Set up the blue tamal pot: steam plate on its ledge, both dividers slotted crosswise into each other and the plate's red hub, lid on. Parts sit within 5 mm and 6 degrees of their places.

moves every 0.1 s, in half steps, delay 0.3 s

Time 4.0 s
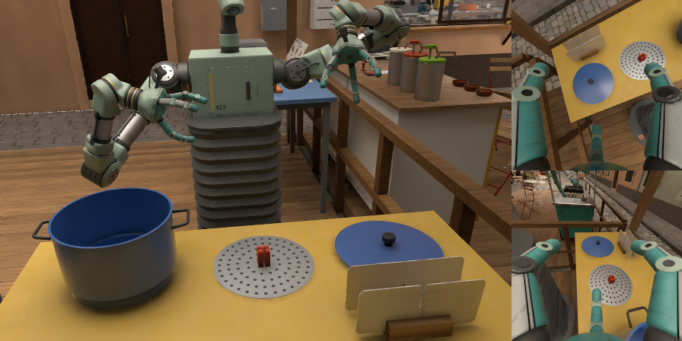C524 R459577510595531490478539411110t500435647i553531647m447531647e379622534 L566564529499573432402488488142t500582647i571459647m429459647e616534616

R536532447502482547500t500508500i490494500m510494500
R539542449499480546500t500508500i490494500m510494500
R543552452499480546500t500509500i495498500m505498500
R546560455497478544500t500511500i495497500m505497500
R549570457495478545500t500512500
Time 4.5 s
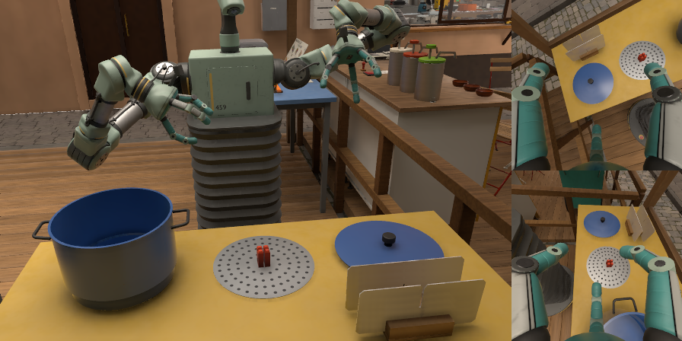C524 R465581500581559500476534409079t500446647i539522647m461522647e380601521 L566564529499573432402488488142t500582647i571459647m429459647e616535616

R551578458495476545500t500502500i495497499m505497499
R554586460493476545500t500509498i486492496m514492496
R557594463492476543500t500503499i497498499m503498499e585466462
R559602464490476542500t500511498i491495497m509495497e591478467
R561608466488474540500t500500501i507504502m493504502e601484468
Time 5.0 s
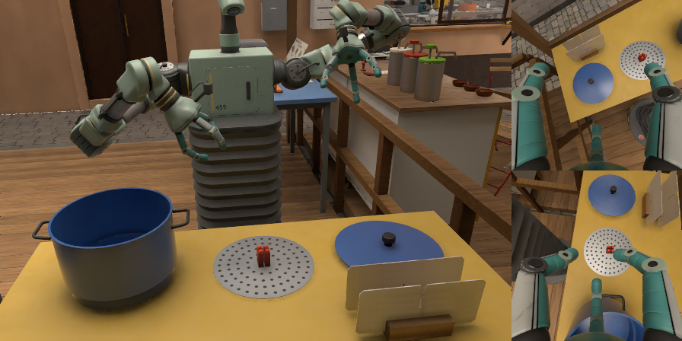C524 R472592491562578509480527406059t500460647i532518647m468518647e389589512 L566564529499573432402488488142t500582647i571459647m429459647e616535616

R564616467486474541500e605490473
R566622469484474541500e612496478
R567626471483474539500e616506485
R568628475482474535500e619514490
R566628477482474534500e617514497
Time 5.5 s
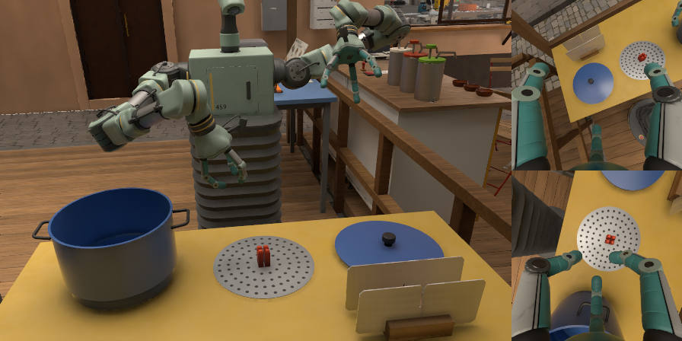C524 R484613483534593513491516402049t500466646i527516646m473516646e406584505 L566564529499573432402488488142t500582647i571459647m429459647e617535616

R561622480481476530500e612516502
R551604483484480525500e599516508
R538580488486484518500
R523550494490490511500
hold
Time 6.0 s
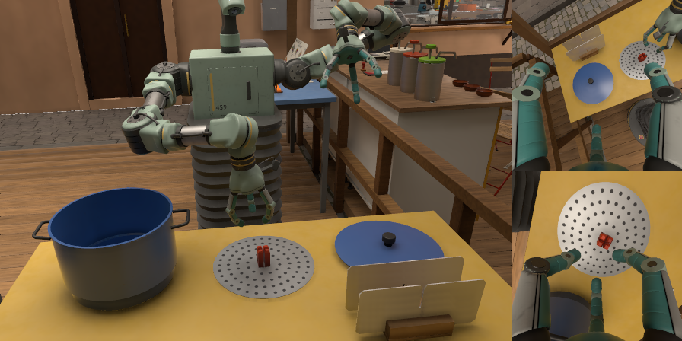C524 R497638478509599506506505400054t500464647i531517647m470518647e427585504 L566564529499573432402488488142t500582647i571459647m429459647e616535617

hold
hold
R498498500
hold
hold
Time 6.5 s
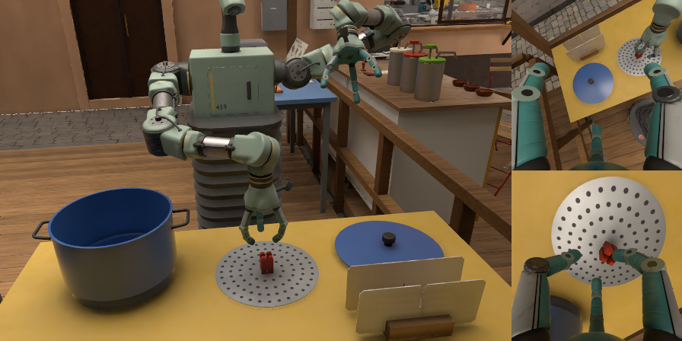C524 R502649476500600500513500401054t500464647i531517647m469518647e437587505 L566564529499573432402488488142t500582647i571459647m429459647e616534616

R504502483
R509506461e542484502
R516514440500500502500
R518520432
R513534445
R508546465
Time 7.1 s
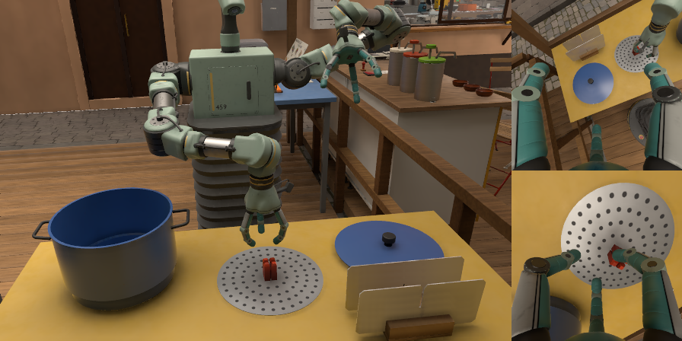C524 R502649474500600500513500401054t500464647i531517647m469518647e439587505 L566564529499573432402488488142t500582647i571459647m429459647e616534616

R500552485
R497552497
R498546500
R497540503
R499528502
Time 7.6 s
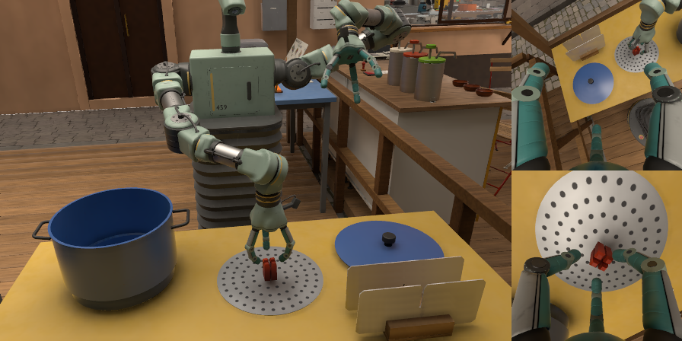C524 R505656464499600501513501401054t500464647i531518647m469518647e451588508 L566564529499573432402488488142t500582647i571459647m429459647e616534617

hold
hold
hold
hold
hold
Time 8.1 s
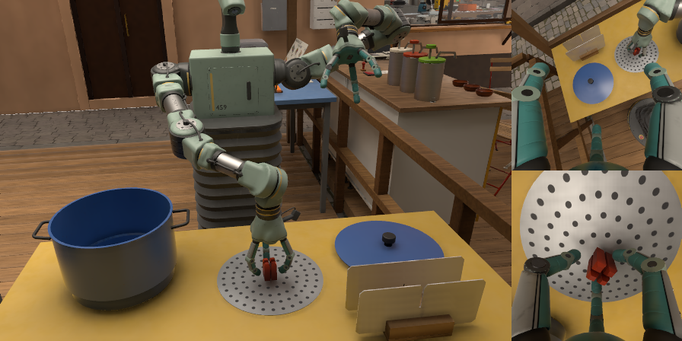C524 R505664464499600500513501401054t500464647i531518647m469518647e453592509 L566564529499573432402488488142t500582647i571459647m429459647e616534616

hold
hold
R495496503
hold
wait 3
R499496504t500505500i496498500m504498500
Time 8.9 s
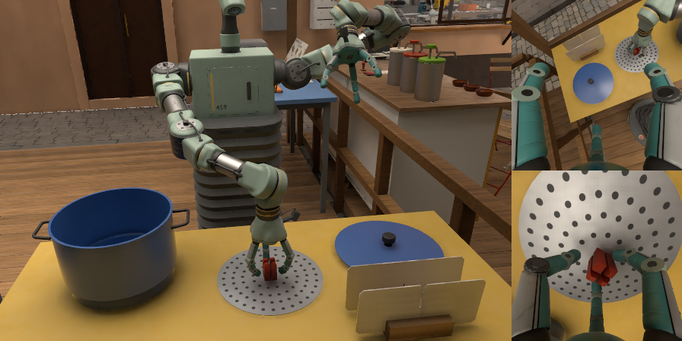C524 R505664464499600500513500401054t500464647i531518647m469518647e453592509 L566564529499573432402488488142t500582647i571459647m429459647e616534616

hold
Rt500505500i495498500m504497500
Rt500505500i496497500m504497500
Rt500505500i496497500m504497500
Rt500505500i496497500m505498500
Rt500505500i495498500m505498500
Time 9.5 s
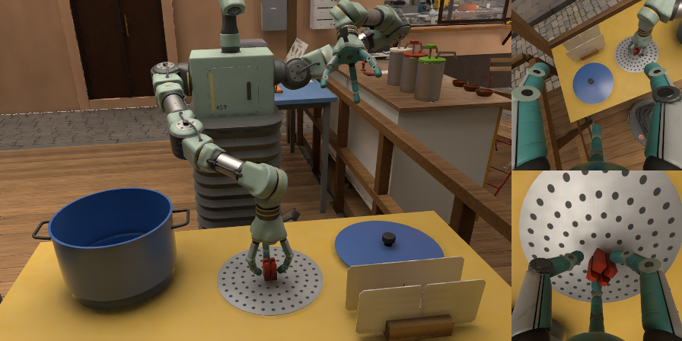C524 R505664464499600500513500401045t500470647i526516647m473515647e453592509 L566564529499573432402488488142t500582647i571459647m429459647e616534616

Rt500505500i499500500m505498500
Rt500505500m502499500
Rt500505500i500501499m500500499
Rt500505500
Rt500505500
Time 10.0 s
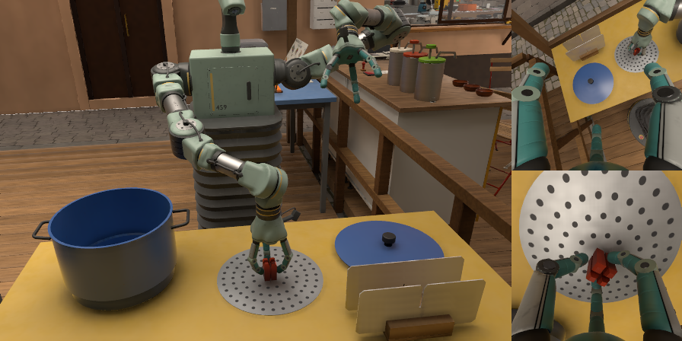C524 R505664464499600500513500401034t500478647i524513647m478512647e453592509 L566564529499573432402488488142t500582647i571459647m429459647e616534616

Rt500505500
Rt500505500
Rt500503499i495497499m504498499
Rt500508495i487492495m512493495
Rt500514492i480488490m520489490
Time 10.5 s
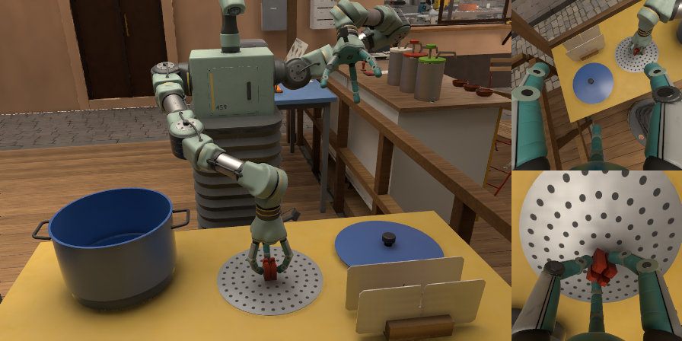C524 R505664464499600500513500401030t500485647i524514647m478513646e453592509 L566564529499573432402488488142t500582647i571459647m429459647e616534616

Rt500515491i479488489m521489489
R497482503
R497456503
R492420502500506500500t500513493i480490490m519491490
R490386501500514498500m519490490
R482362502500526500500t500514492i477488488m522488488
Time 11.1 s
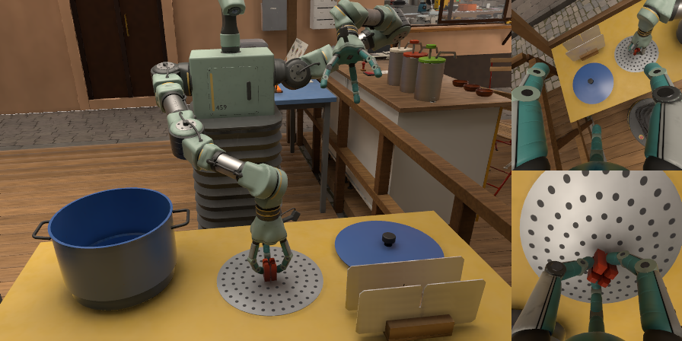C524 R505664464499600500513500401024t500487645i522512646m480511645e452592509 L566564529499573432402488488142t500582647i571459647m429459647e616534616

R478350502500536500500t500517491i475487486m524487486e466418482
R474346503500544500500t500519489i472486484m527486484e467420486
R471346501500548500500e474416488
R467352500500550500500t500518489m527486483e475418492
R458358498500550500500
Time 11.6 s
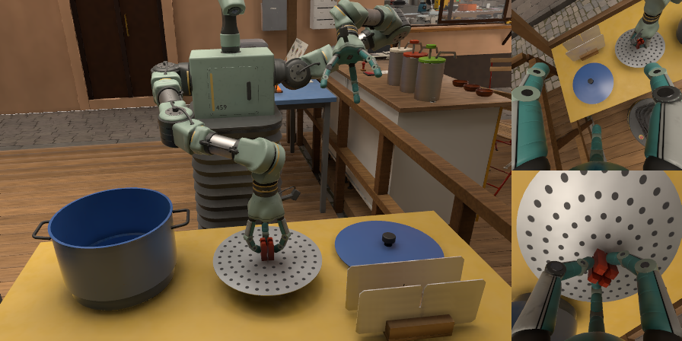C524 R504648464500600500505500400024t500488645i522512646m480511645e446581505 L566564529499573432402488488142t500582647i571459647m429459647e616534617

R439374497500550500500
R414398493500550500500
R386428490500550500500
R367452486500550500500
R356470487502550500500
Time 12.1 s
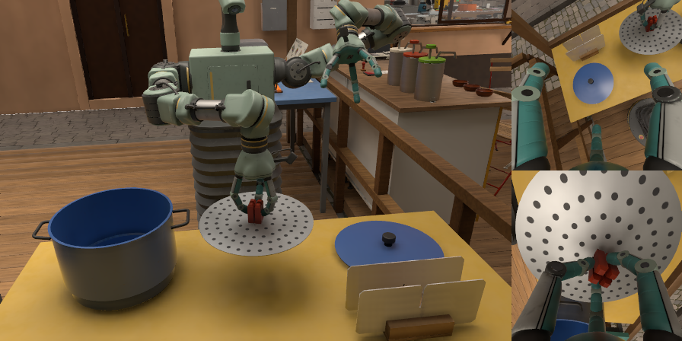C524 R497618463500600500471500404023t500489644i522512646m480510645e439565503 L566564529499573432402488488142t500582647i571459647m429459647e617534616

R352482486502550500500t500517490i472486483m527488484
R350488486500550500500e388506512
R350490486500550500500e391508517
R350492485500550500500e398514520
R348490485500550500500e401504525
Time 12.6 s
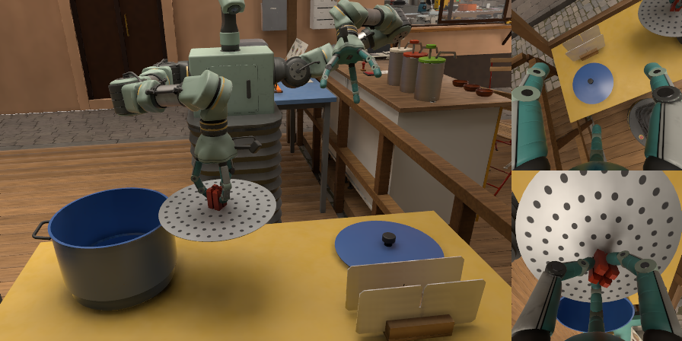C524 R474609460500600500442500419023t500489644i522512646m480510645e419560503 L566564529499573432402488488142t500582647i571459647m429459647e617534616

R348490485500550500500e409502525
R348492485500550500500i471486483m528489484
R350492485500550500500
R350490485500550500500
R352490486500550500500
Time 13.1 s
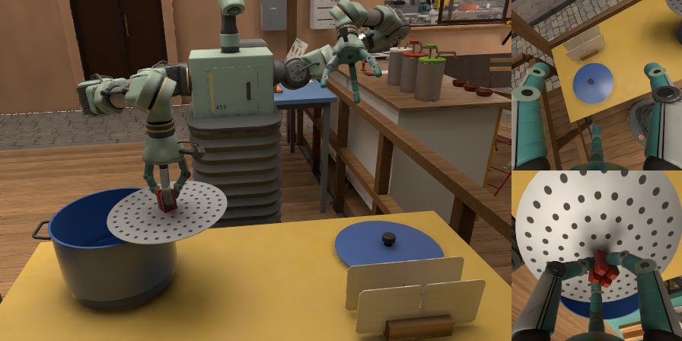C524 R449608457500600500421501439023t500489644i522512646m480510645e398562507 L566564529499573432402488488142t500582647i571459647m429459647e617535617

R354490487500548500500
R369492490500544502500t500516491m528489483
R392494490500536502500
R424494494500526502500
R456494497
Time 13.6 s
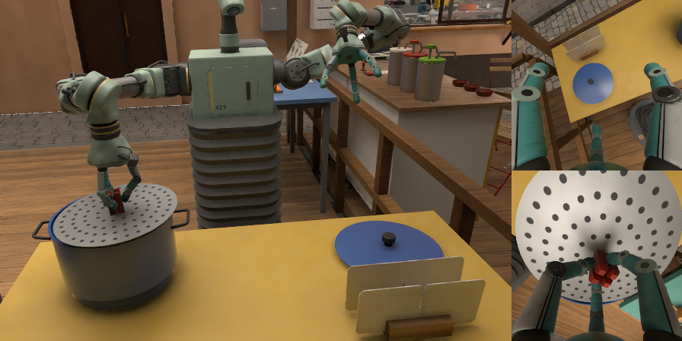C524 R418607453501600500404501471023t500489644i522512646m481511645e383561513 L566564529499573432402488488142t500582647i571459647m429459647e617535617

hold
hold
hold
hold
hold
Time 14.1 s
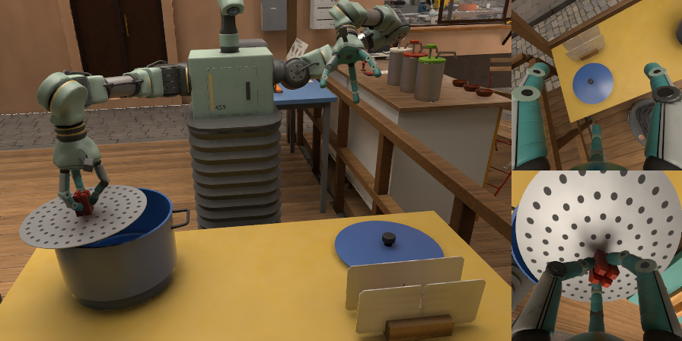C524 R403607451501600501401501488023t500489644i522512646m481511645e378560516 L566564529499573432402488488142t500582647i571459647m429459647e617535617

hold
Rt500515492i470486482m529489483
R501496504
R503496503
hold
R503496503
hold
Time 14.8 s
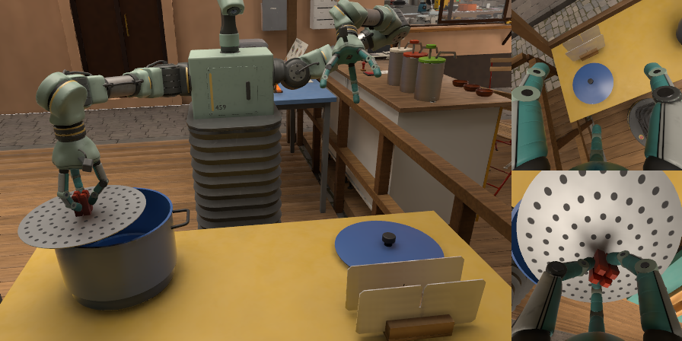C524 R403607451500600501401500488023t500489645i522512646m481511645e378560516 L566564529499573432402488488142t500582647i571459647m429459647e617535617

hold
hold
R513496528499502502500e487514507
R526498553499504502500e474518513
R541500580497506505500t500514492i469486481m530490482
R546502592498506507500
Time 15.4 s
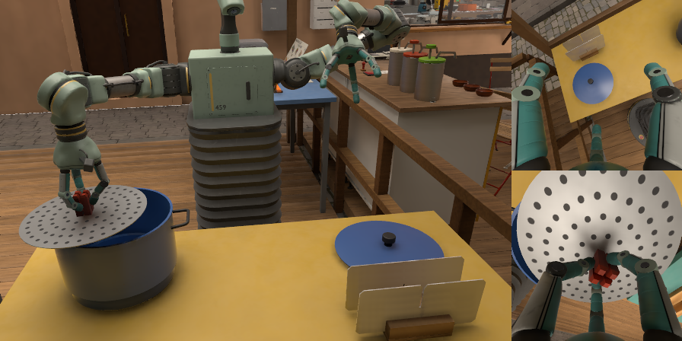C524 R404607451500600501401500488023t500489645i522512646m481511645e378560516 L566564529499573432402488488142t500582647i571459647m429459647e617535617

R542514582498506507500
R532526562
R520542536
R509550518
R502552508
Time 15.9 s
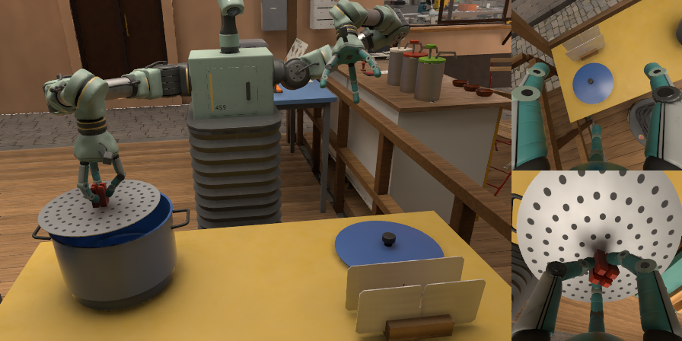C524 R409607462497600499400497491023t500489645i522512646m481511645e372563520 L566564529499573432402488488142t500582647i571459647m429459647e616535617

R499554504
R499562504
R499574504
R500592502
R500606502t500513493i468487480
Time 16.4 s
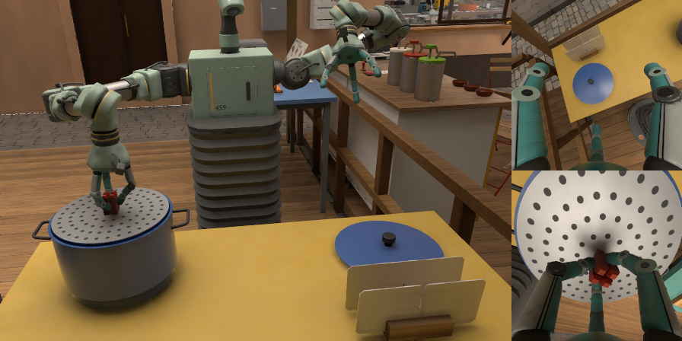C524 R412616467496600499400496492023t500489645i522512646m481511645e370570521 L566564529499573432402488488142t500582647i571459647m429459647e616535617

R500616502e509580504
R500618502e510578506
R499602502
R499584502
R500562502
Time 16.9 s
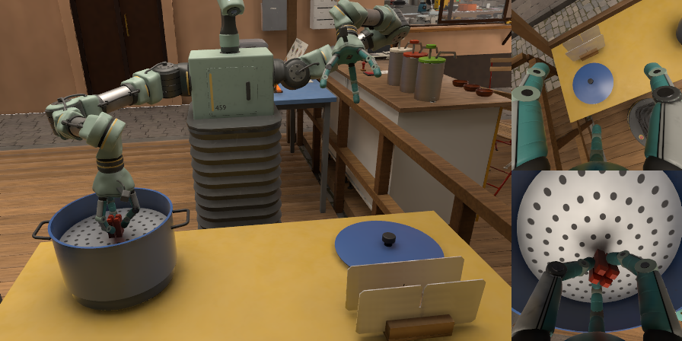C524 R413635467496600499400496492023t500489645i522512646m481511645e369580522 L566564529499573432402488488142t500582647i571459647m429459647e616535617

R501548504
R500530502
hold
hold
Rt501512493i469488481
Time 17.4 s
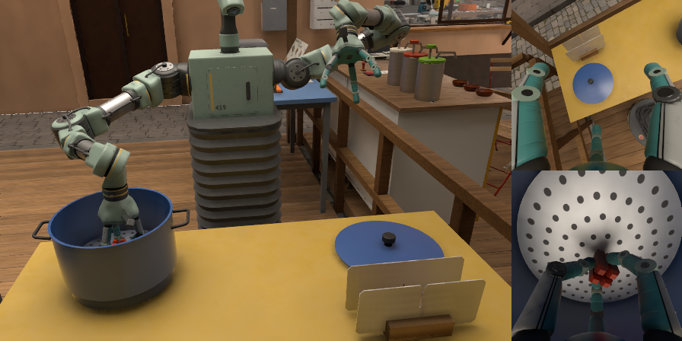C524 R412650467496600500400496492023t500489645i522512646m481511645e371590523 L566564529499573432402488488142t500582647i571459647m429459647e617535617

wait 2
Rt500506497i483493492m516494493
R499500502t500500501i499500500m501500500
R499498502t500498500i501501500m499501500
R499492502t500497500i502501500m498501500
R499470502t500496500i502501500m498502500
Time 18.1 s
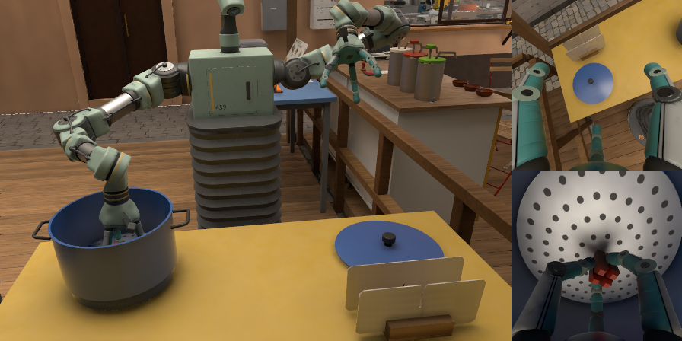C524 R413653467496600499400496492024t500489645i522513646m481511645e371591523 L566564529499573432402488488142t500582647i571459647m429459647e616535616

R499440502t500487500i506504500m493504500
R490404501496496499500t500480501i512507500m486508500
R477380500489490499500t500482501i509505500m489506501
R453374495478482495500i504502500m495503501
R434380492469476493500i498499501m501500501
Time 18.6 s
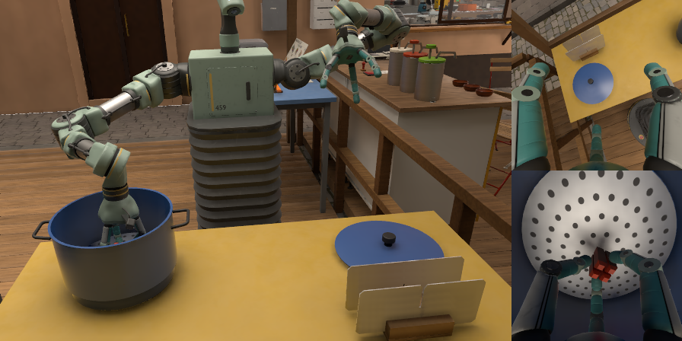C524 R413649467496600499400496492038t500479645i527516646m475514645e371590523 L566564529499573432402488488142t500582647i571459647m429459647e616535616

R419392490465472492500
R410400488463470491500t500499500m502499500
R404412487462470489500
R399420484462468487500
R392436482463468485500
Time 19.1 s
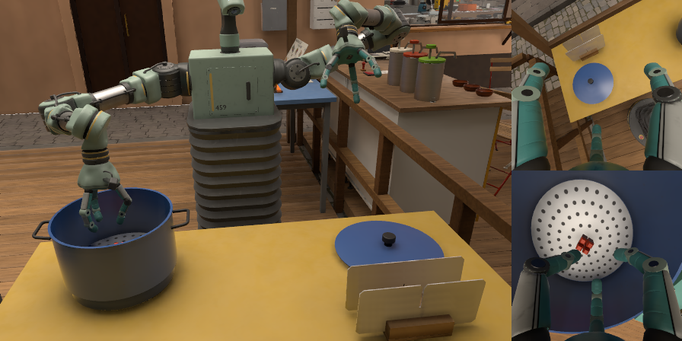C524 R405629466500599486402497482057t500465646i533518647m468519647e361579529 L566564529499573432402488488142t500582647i571459647m429459647e617535617

R388448481463468485500
R379464479463470483500
R375474478465470482500
R372482477466470480500
R377486478466472480500
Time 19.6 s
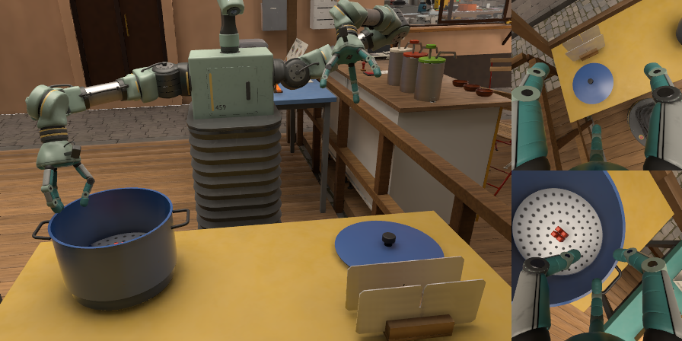C524 R384614461515591462408499461056t500464646i532518647m469518647e348575544 L566564529499573432402488488142t500582647i571459647m429459647e616535616

R394488480471476483500
R416490484476482486500
R448492490
R472496497
hold
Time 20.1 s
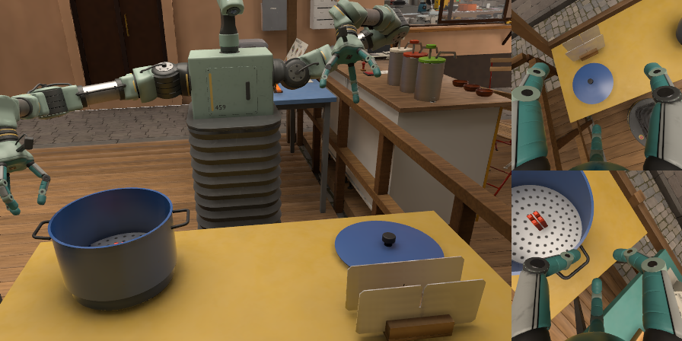C524 R364611456533580450416500446056t500464646i532518647m469518647e342576555 L566564529499573432402488488142t500582647i571459647m429459647e616535616

R499496502
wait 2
B500500502
B501500508
B503500518
B504500529
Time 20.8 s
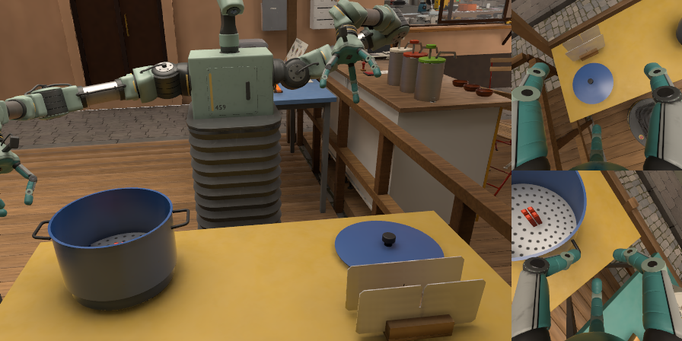C524 R357610455538575446419500442056t500464646i532518647m469518647e342577556 L566564529499573432402488488142t500582647i571459647m429459647e616535616

B505501539
B507501548
B509501556
B509501564
B510501571
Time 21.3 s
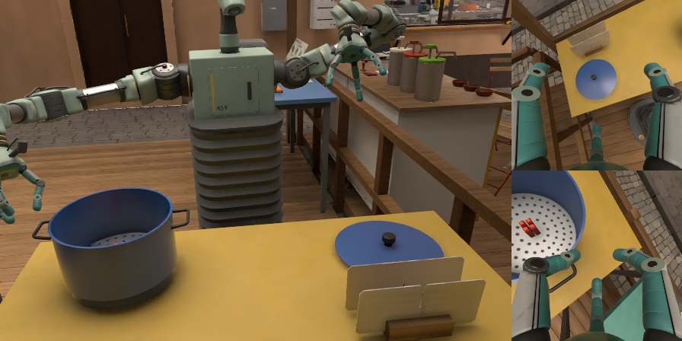C524 R369610445542575449423500436056t500464646i532518647m469518647e347577545 L571564534504573432403488481142t500582647i571459647m429459647e616534625

B511501577
B512502582
B512502586
B512502588
B512502589
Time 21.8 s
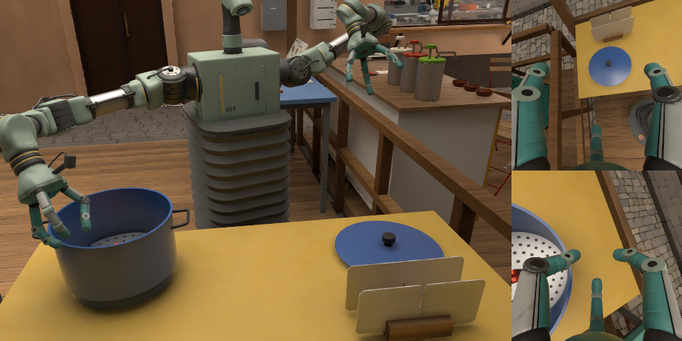C524 R409610420552575460439500420056t500464646i532518647m469518647e365577512 L587564552519573435409488459142t500582647i571459647m429459647e610535651

B513502589
B513502589
B512502586
B511502582
B511501577
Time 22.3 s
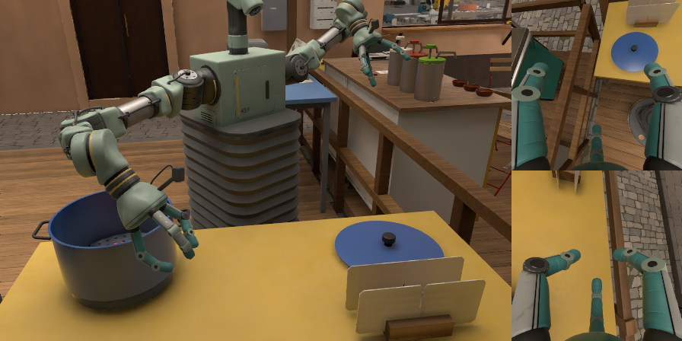C524 R471610403562575478466500406056t500464646i532518647m469518647e401577477 L601564582538573443426488434142t500582647i571459647m429459647e594535683

B510501572
B509501565
B508501557
B507501548
B505501539
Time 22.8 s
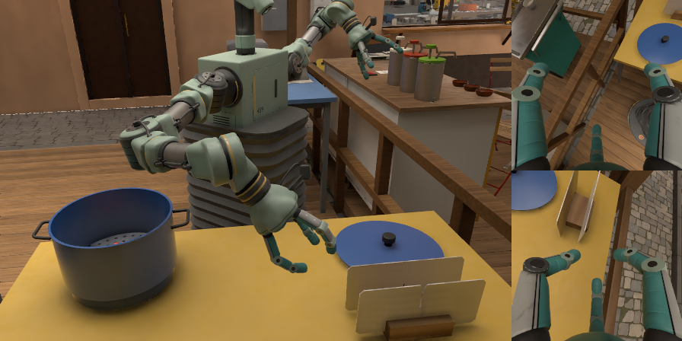C524 R530610403566575496493500400056t500464646i532518647m469518647e442577456 L606564611552573456447488416142t500582647i571459647m429459647e571535706

B504500529
B503500519
B502500509
hold
hold
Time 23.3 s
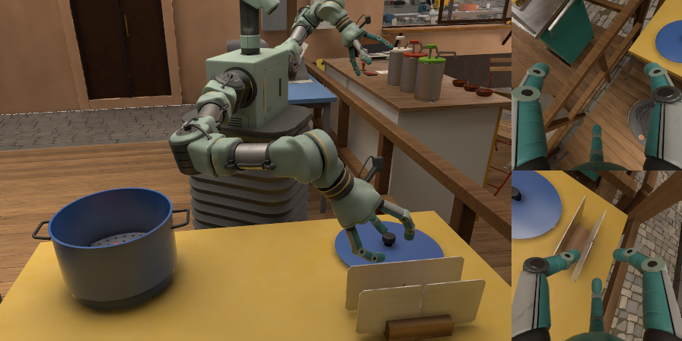C524 R563610411565575506509500400056t500464646i532518647m469518647e468577449 L605564629558573465461488409142t500582647i571459647m429459647e555535717

hold
hold
hold
hold
hold
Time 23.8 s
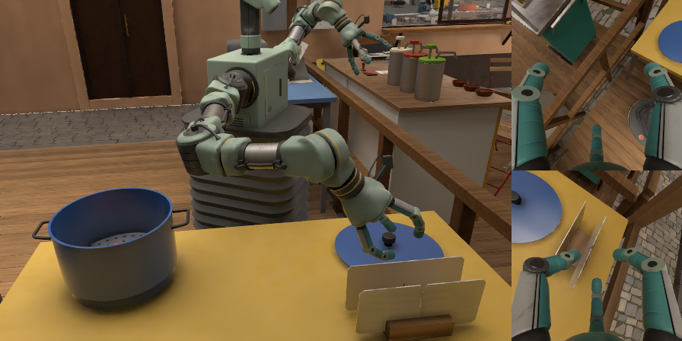C524 R566610412565575507511500401056t500464646i532518647m469518647e471577449 L604564630559573466462488408142t500582647i571459647m429459647e553535717

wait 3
R499496504
hold
hold
R499496502
hold
hold
R498522500t500508500i492495499m507496500
R498548500t500502500i496498499m503498500
R498582500t500510497i486492495m513492496
R500600500t500504500i496498500m504497500
R498598500t500503501m503498501
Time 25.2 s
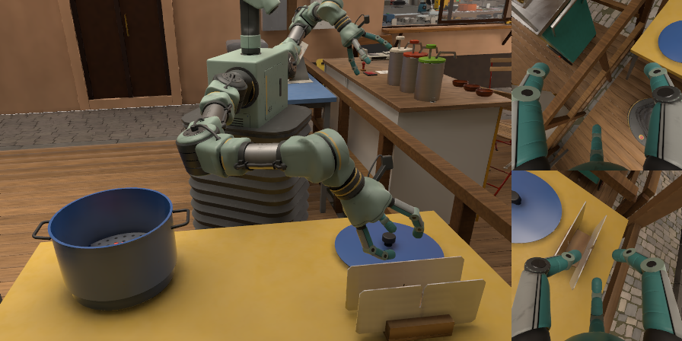C524 R566611412566575507511500401049t500468646i529516647m472517647e471577449 L604564630559573466462488408142t500582647i571459647m429459647e553535717

R498582500t500501502i500500502m500500502
R499552502t500502499i497498499m504498499
Rt500512496i485491494m516491493
Rt500504499i496498499m505498498
Rt500508498i491495497m509495496
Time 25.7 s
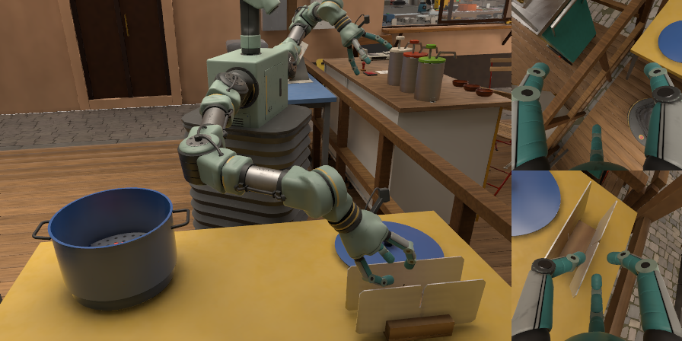C524 R566627412565575507511500401037t500472647i523513646m477513647e470582449 L604564630559573466462488408142t500582647i571459647m429459647e553535717

Rt500495503i508505504m491505504
Rt500495502
R500500502i508505503
R513514503
R528532505
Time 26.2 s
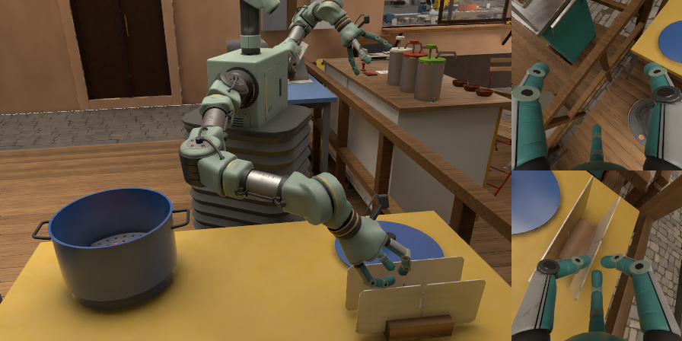C524 R566631412566575507511500401022t500479645i516509645m484509644e470584449 L604564630559573466462488408142t500582647i571459647m429459647e553535717

R541548506500500502500
R548556509
R545552507
R541546506
R534538506
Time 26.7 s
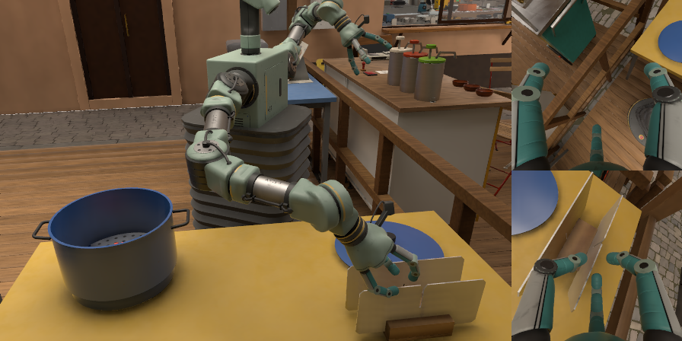C524 R570636412565575507511500401034t500475646i522513647m478512647e474586450 L604564630559573466462488408142t500582647i571459647m429459647e553535717

R528532505
R519520503
R511510503
hold
hold
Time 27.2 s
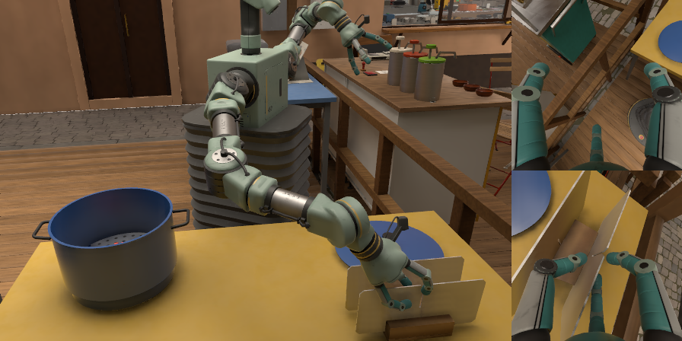C524 R577645413565576507511501401034t500475646i522513647m478512647e482591451 L604564630559573466462488408142t500582647i571459647m429459647e553535717

hold
Rt500504500i496498500m504498500
Rt500505500i495497500
Rm505497500
Rt500505500i495497500m505497500
Rt500505500i495497500m505497500
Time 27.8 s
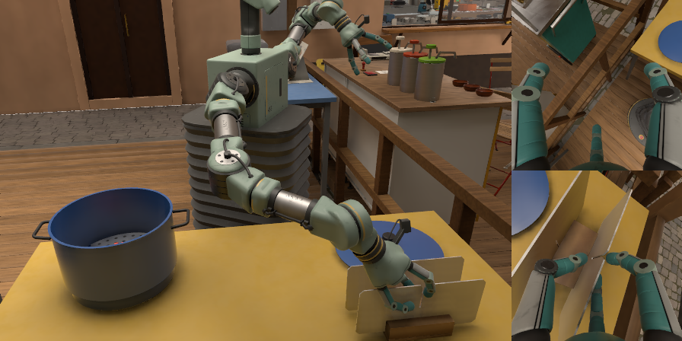C524 R578646413565576507511500401031t500477646i520512647m480512647e484592451 L604564630559573466462488408142t500582647i571459647m429459647e553535717

Rt500505500i495497500m505497500
Rt500505500i495497500m505497500
Rt500505500i495497500m505497500
Rt500505500i495497500m505497500
Rt500505500i495497499m505497499
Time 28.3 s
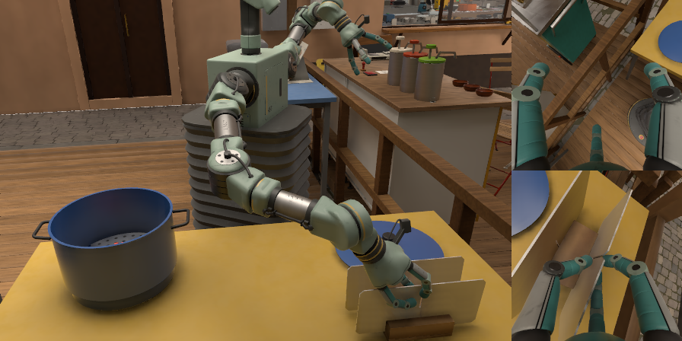C524 R579646413565576507511500401015t500484646i513508647m487508647e484592451 L604564630559573466462488408142t500582647i571459647m429459647e553535717

Rt500505500i495497499m505497499
Rt500501499i498498499m502499499
Rt500509495i489492493m511493493
Rt500517489i479487484m521487484
R499492502t500523485i473484477m526484478
R499468502m526485478
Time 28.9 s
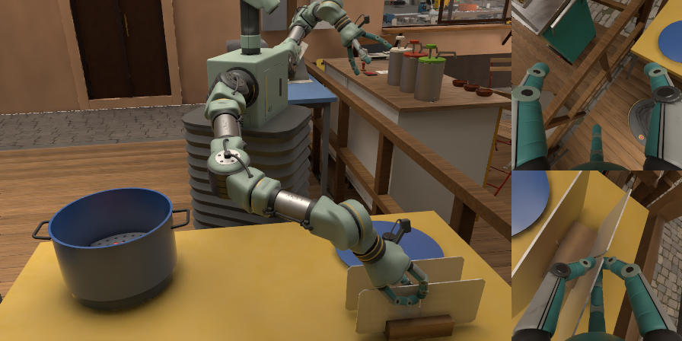C524 R578646413565576507511500401003t500490647i508505647m492505647e484592451 L604564630559573466462488408142t500582647i571459647m429459647e553535717

R497434503
R497394505498498499500
R497364511498494499500
R496348524498486499500
R496344540500478498500
R496354565500470498500
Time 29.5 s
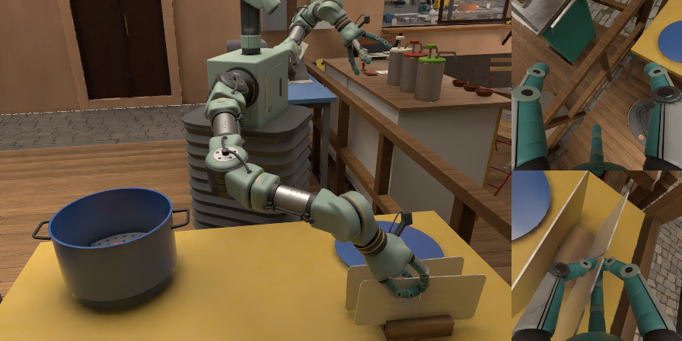C524 R579639413565576507511500401000t500491646i505504646m495504645e483589450 L604564630559573466462488408142t500582647i571459647m429459647e553535717

R494370590498464499500
R492392615498460499500
R493412634497460497500
R491428645499460496500
R493438650499462496500
